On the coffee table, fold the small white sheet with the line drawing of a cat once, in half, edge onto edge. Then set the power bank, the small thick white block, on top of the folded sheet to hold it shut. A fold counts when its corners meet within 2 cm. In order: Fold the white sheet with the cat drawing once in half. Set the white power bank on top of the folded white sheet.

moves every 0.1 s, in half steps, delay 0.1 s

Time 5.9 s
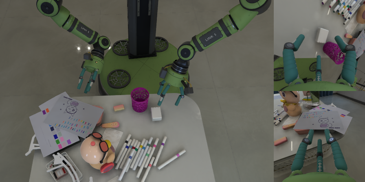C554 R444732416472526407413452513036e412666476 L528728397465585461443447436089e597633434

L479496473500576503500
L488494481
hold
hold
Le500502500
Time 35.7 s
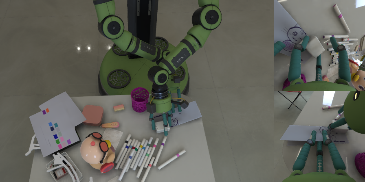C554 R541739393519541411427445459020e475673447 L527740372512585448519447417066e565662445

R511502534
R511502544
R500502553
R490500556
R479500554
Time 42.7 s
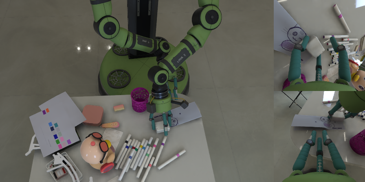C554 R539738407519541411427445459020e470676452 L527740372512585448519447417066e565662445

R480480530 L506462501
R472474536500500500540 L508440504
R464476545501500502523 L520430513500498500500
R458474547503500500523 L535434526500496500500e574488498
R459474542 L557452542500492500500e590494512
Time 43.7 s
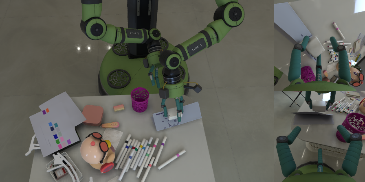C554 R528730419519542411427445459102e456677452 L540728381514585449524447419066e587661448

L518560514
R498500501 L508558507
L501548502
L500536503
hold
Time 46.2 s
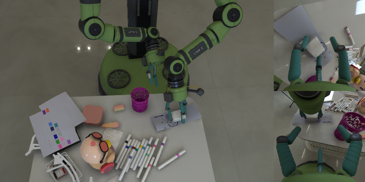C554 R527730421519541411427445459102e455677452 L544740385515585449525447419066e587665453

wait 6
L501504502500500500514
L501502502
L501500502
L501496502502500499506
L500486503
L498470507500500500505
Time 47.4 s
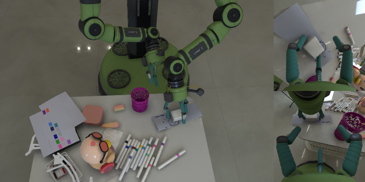C554 R527730420519541411427445459102e455677452 L544740385515585449525447419081e587665453

L495448514
L493428523500500500515
L494410535e540478497
L496400544500500500507e543476497
L502398552
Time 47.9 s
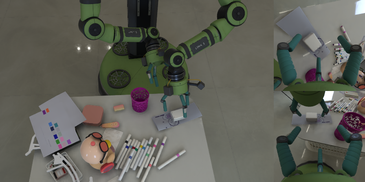C554 R527730420519541411427445459102e455677452 L543731388515585449524447419101e592663453

L504404555
L508420550
L509440541
L508464527
L505482514
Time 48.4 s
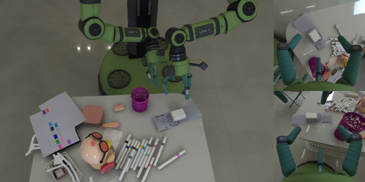C554 R527730420519541411427445459102e455677452 L544714397515585449524447419102e600659453

hold
L501498502
hold
hold
hold
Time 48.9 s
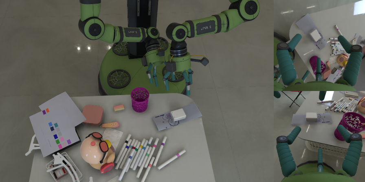C554 R527730420519541411427445459102e455677452 L545711399515585449525447419102e601659454

hold
hold
hold
hold
hold
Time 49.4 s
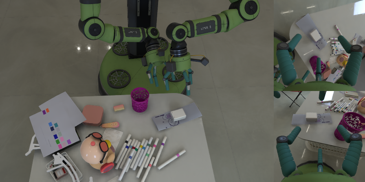C554 R527730420519541411427445459102e455677452 L545711399515585449525447419102e601659454

done
